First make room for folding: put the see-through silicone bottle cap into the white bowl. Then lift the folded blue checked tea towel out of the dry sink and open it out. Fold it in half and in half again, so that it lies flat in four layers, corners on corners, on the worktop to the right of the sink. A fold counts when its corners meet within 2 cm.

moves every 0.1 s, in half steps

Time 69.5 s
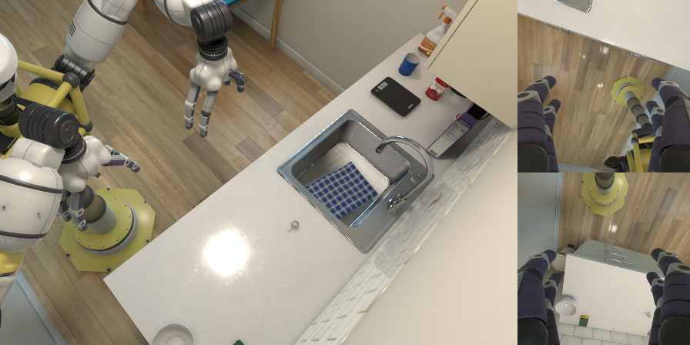C562 R398740356500600500552500586201t529383735i529616735m471616735r471384735e359704255 L482729435500600500449500414202t529617735i529383735m471383735r471617735e412671527

Rt500501500i500499500m500499500r500501500 Lt500499500i500501500m500501500r500499500
R502500500500502500500t500512500i500488500m500488500r500512500 Lt500488500i500512500m500512500r500488500
R508502501500504500500
R516504501500508500500t500510499i500490499m500490499r500511499 Lt500490500i500511500m500511500r500489500
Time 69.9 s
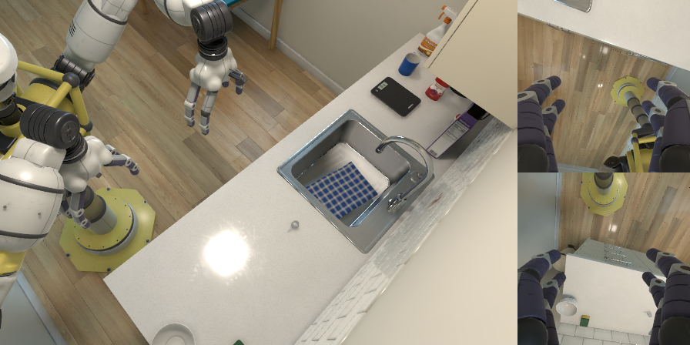C562 R399741356500600500553500585184t529395735i529605735m471605735r471395735e359704255 L482729435500600500449500414185t529605735i529395735m471395735r471605735e412671527

R524506500500512500500t500506499i500490499m500490499r500510499 Lt500494500i500511500m500511500r500489500
R535506500500516500500t500505500i500489500m500489500r500511500 Lt500495500i500511500m500511500r500489500
R542508499500520500500t500506500i500488500m500488500r500512500 Lt500495500i500511500m500511500r500489500
R551510499500524498500t500508500i500488500m500488500r500512500e506494511 Lt500493500i500511500m500511500r500489500
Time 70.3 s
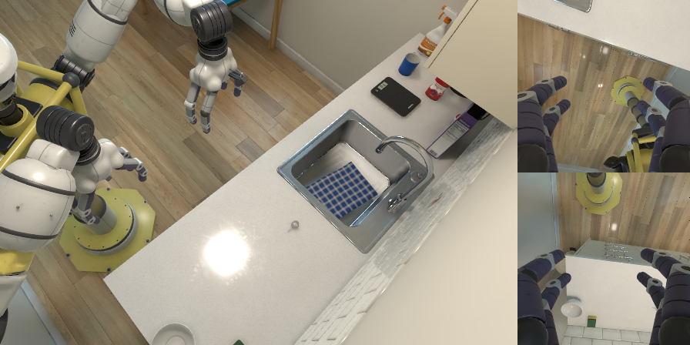C562 R407742355499600500564501577162t529403734i529591735m471591735r471409735e361704257 L482729435500600500449500414164t529598735i529408735m471408735r471592735e412671527

R559512500500528498500t500508500i500488500m500488500r500512500e506492513 Lt500492500i500511500m500511500r500489500
R567512500500532498500t500508500i500488500m500488500r500512500e511494518 Lt500492500i500511500m500511500r500489500
R575514501500536498500t500508500i500488500m500488500r500512500e516498520 Lt500492500i500511500m500511500r500489500
R577516500499538496500t500509500i500488500m500488500r500512500e516498522 Lt500491500i500511500m500511500r500489500
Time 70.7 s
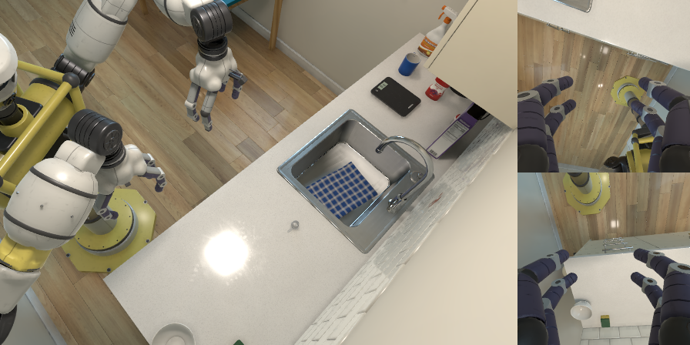C562 R421745355498600500581502559136t529414734i529576734m471576734r471425734e364703261 L482729435500600500449500414138t529587735i529423735m471423735r471578735e412671527

R577514498499538496500t500510500i500488500m500488500r500512500e516498522 Lt500491500i500511500m500511500r500489500
R577516500499538496500t500510500i500488500m500488500r500512500e515494526 Lt500490500i500512500m500512500r500488500
R579516500499538494500t500510500i500488500m500488500r500512500e501474528 Lt500490500i500512500m500512500r500488500
R577514500499536494500t500510500i500488500m500488500r500512500e497468531 Lt500490500i500512500m500512500r500488500
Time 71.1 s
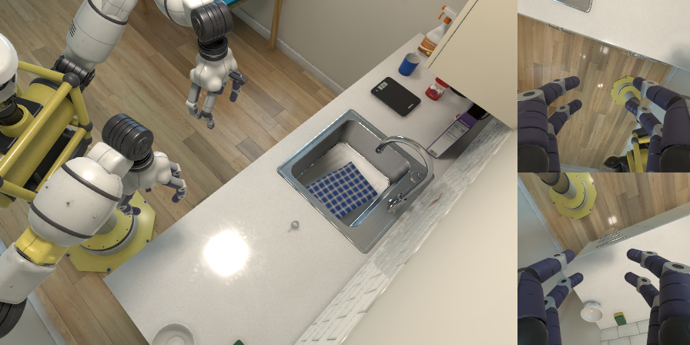C562 R438748355498600500594502534108t529427734i529561734m471561734r471439734e368701268 L482729435500600500449500414111t529574735i529437735m471437735r471563735e412671527

R577512500501538494500t500511500i500488500m500488500r500512500e508480531 Lt500491500i500512500m500512500r500488500
R577514500501538494500t500512500i500488500m500488500r500512500e515494530 Lt500489500i500512500m500512500r500488500
R579516498499538494500t500512500i500488500m500488500r500512500e520500533 Lt500489500i500512500m500512500r500488500
R579514500499536494500t500512500i500488500m500488500r500512500e523502537 Lt500488500i500512500m500512500r500488500
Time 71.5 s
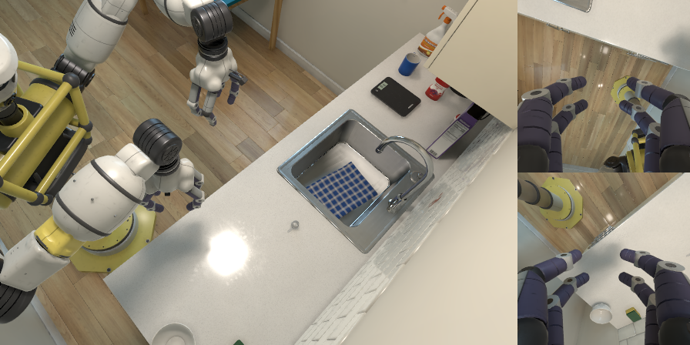C562 R454751355498600500600502506078t529443734i529546735m471546735r471454735e372699277 L482729435500600500449500414083t529560735i529452735m471452735r471548735e412671527

R577514500499536494500t500512500i500490500m500490500r500510500e523502539 Lt500488500i500512500m500513500r500487500
R577516498499538494500t500512500i500495500m500495500r500505500 Lt500488500i500506500m500506500r500494500
R577518500501538494500t500512500i500497500m500497500r500503500 Lt500487500i500505500m500505500r500495500
R575518501501536492500t500501500i500498500m500498500r500502500 Lt500492500i500501500m500501500r500499500
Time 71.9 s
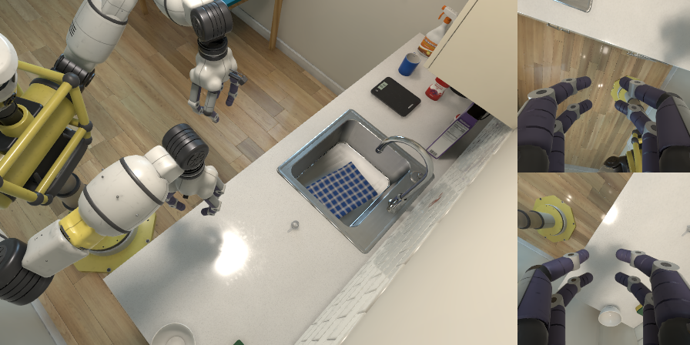C562 R471755355498600501598502479055t529458734i529539734m471539734r471462734e379701286 L482729436500600500449500414057t529544735i529461735m471461735r471539735e412671527

R575520499500536490500t500508498i500483496m500483496r500517496 Lt500491497i500517496m500517496r500483496
R573520499502536487500t500504500i500499500m500499500r500501500 Lt500495500i500501500m500501500r500499500
R573522499503534485500t500513497i500486496m500486496r500514496 Lt500488497i500515496m500514496r500486496
R573522499505534485500t500501501i500508502m500508502r500492502e506506509 Lt500500501i500493501m500493501r500507501
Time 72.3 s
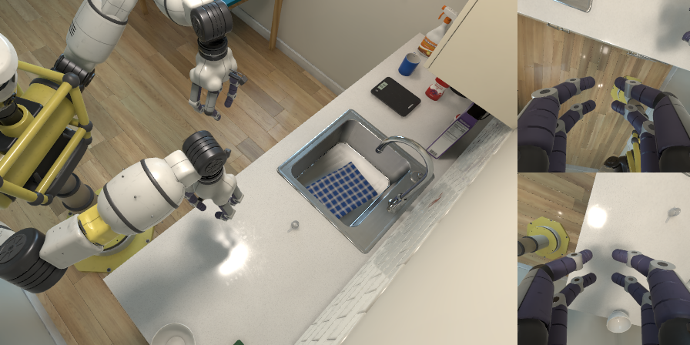C562 R486759354505600503589497454035t529467733i529528732m471528732r471473732e384704293 L482729435500600500449500414035t529533733i529472732m471472732r471528732e412671527

R571524499507534482500t500498501 Li500493501m500493501r500507501
R569524500507532481500
R569526500509532480500r500496501 Li500496501m500496501r500504501
R569526500509532480500e505526483
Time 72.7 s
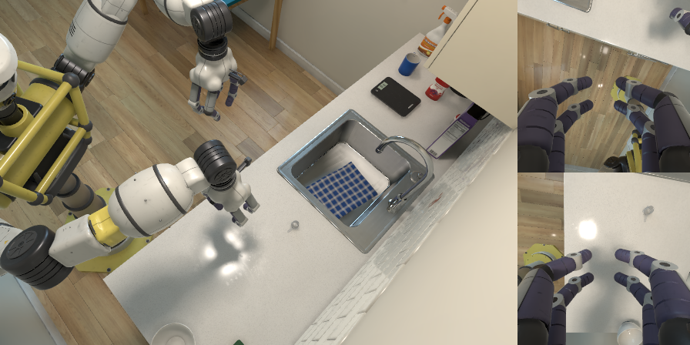C562 R501764354516599506574492434049t529463734i529537734m471537734r471463735e386707296 L482729436500600500449500414049t529538734i529463734m471463734r471537734e412671527

R567528500508534478500
R569528500508534478500
R569526500508532478500
R567526500509532480500
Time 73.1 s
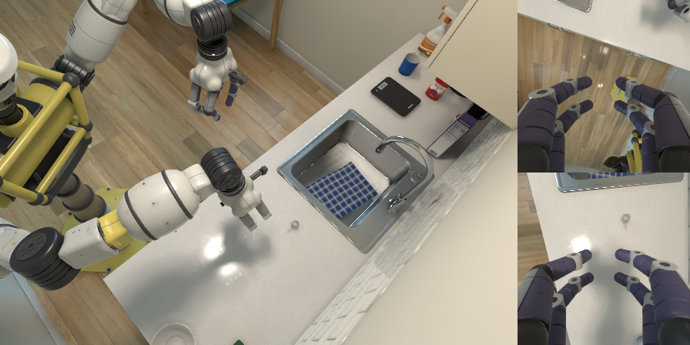C562 R516770354529596505554488417049t529462734i529537734m471537734r471463735e389712296 L482729436500600500449500414050t529538734i529462734m471462734r471538734e412671527

R567528500511532480500
R569528502511532480500
R567528502509532480500
R567528502506532479500
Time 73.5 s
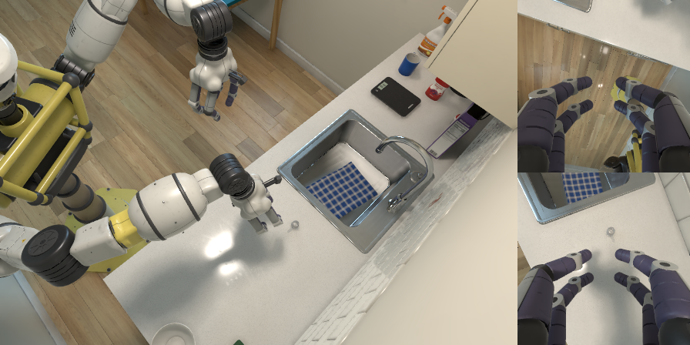C562 R531776354541591503531489406049t529462734i529537734m471537734r471463735e392716299 L482729435500600500449500414050t529538734i529462734m471462734r471538734e412671527

R570528504508534478500
R569526502508534478500
R569526502509532480500
R568528504507530481500e515516538
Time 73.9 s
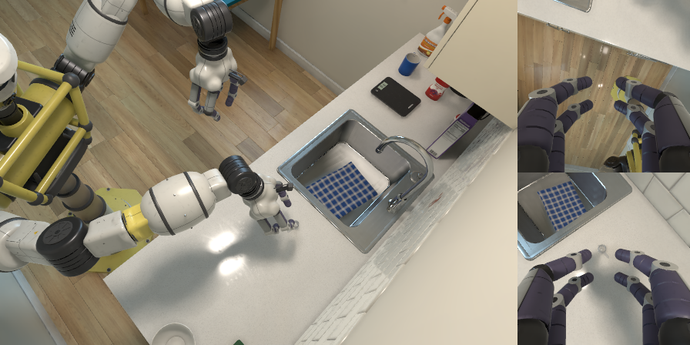C562 R546781354551586497506493400049t529462734i529537735m471537734r471463735e396721306 L482729435500600500449500414050t529538734i529462734m471462734r471538734e412671527

R563526503507530481500
R555520502505528481500
R547518504505522485500
R541516503504518487500
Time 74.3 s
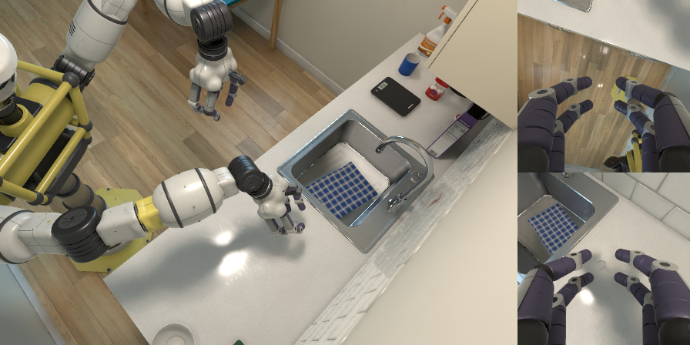C562 R557785354558581491487498401049t529462734i529537735m471537734r471463735e399725316 L482729435500600500449500414050t529538734i529462734m471462734r471538734e412671527

R535514502502516489500
R525508502500512490500
R516506501501508492500
R509504503
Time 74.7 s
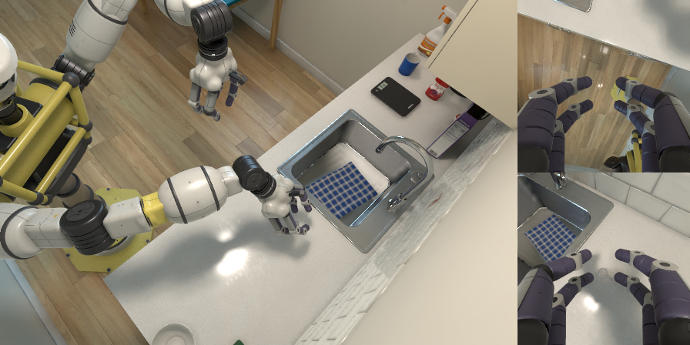C562 R562787354561578487479500402049t529462734i529537735m471537734r471463735e401729322 L482729435500600500449500414050t529538734i529462734m471462734r471538734e412671527

hold
hold
hold
R502500500i500499500m500499500r500502500
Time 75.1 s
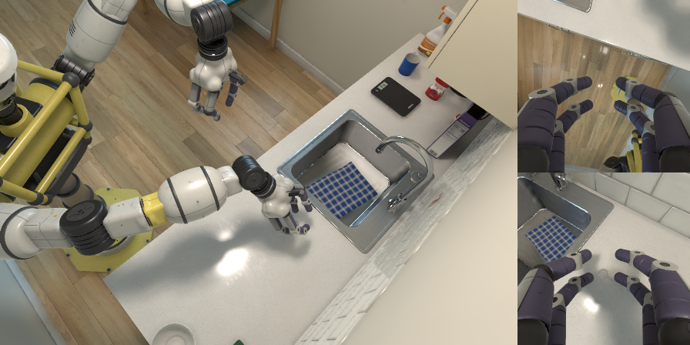C562 R562787354561578487479500402049t529462734i529537735m471537734r471463735e401729322 L482729435500600500449500414050t529538734i529462734m471462734r471538734e412671527

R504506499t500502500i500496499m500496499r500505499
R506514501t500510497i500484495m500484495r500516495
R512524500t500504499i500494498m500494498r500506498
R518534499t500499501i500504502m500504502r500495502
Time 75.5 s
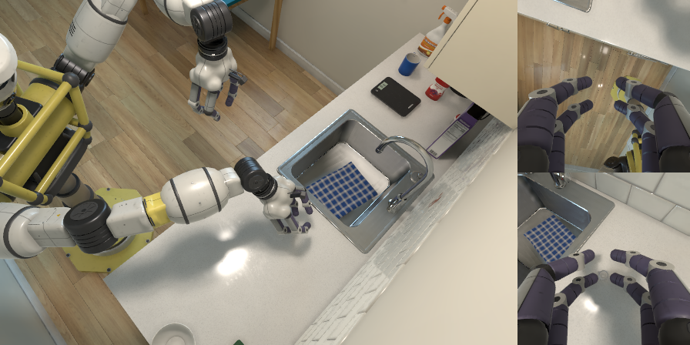C562 R564791354561578487479500402033t529468733i529528732m471528732r471473732e402731324 L482729435500600500449500414050t529538734i529462734m471462734r471538734e412671527

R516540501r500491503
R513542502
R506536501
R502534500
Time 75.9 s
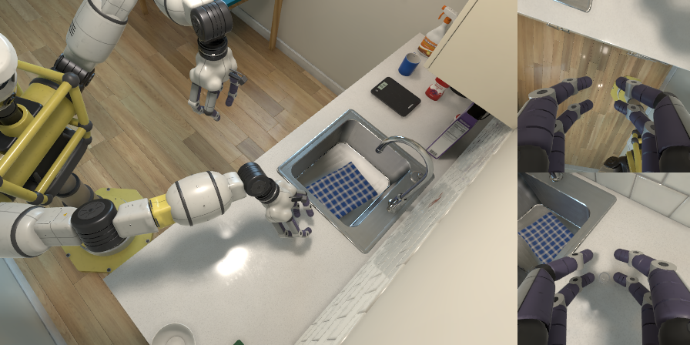C562 R566799354561578487479500402044t529465734i529535735m471535735r471465734e404737326 L482729435500600500449500414050t529538734i529462734m471462734r471538734e412671527

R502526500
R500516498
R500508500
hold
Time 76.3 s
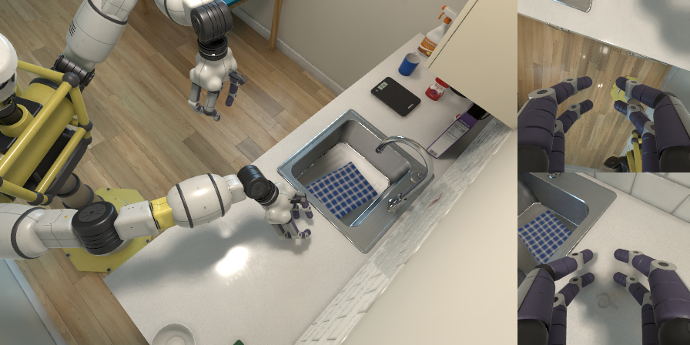C562 R567802354562578487479500402044t529465734i529535735m471535735r471465734e404738325 L482729435500600500449500414050t529538734i529462734m471462734r471538734e412671527

hold
hold
R492500501
R484500503
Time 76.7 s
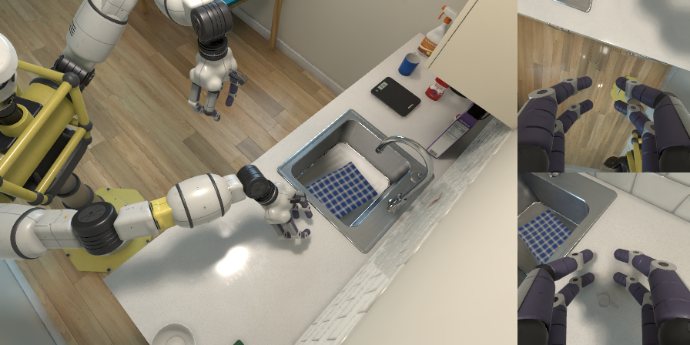C562 R566802354562578487479500402044t529465734i529535735m471535735r471465734e404738325 L482729436500600500449500414050t529538734i529462734m471462734r471538734e412671527

R473498507
R463498509
R457500510
R459500507
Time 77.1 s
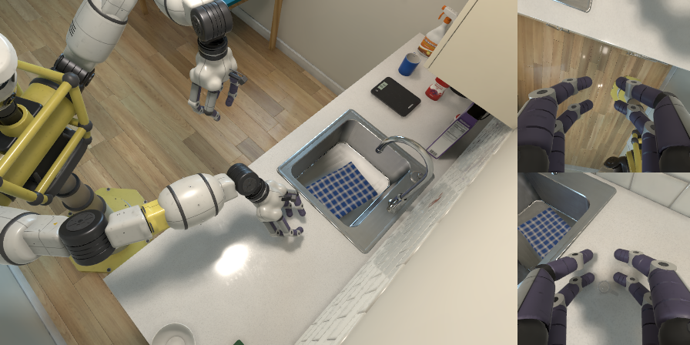C562 R558802356563577486479500402044t529465734i529535735m471535735r471465734e401731316 L482729435500600500449500414050t529538734i529462734m471462734r471538734e412671527

R467502506
R480500504
R491500504
hold
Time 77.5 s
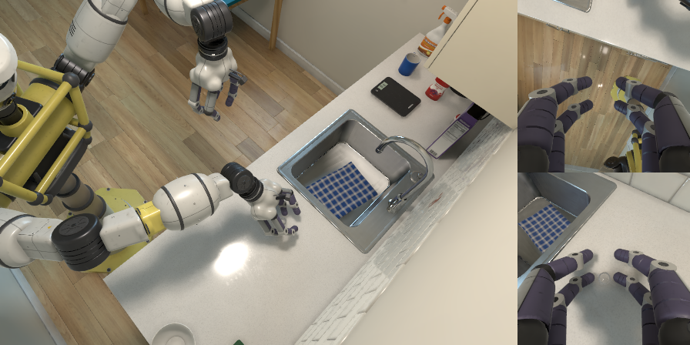C562 R554802357562577487479500402044t529465734i529535735m471535735r471465734e399728311 L482729435500600500449500414050t529538734i529462734m471462734r471538734e412671527

R500500498
hold
hold
hold
Rt500505500i500494500m500494500r500505500
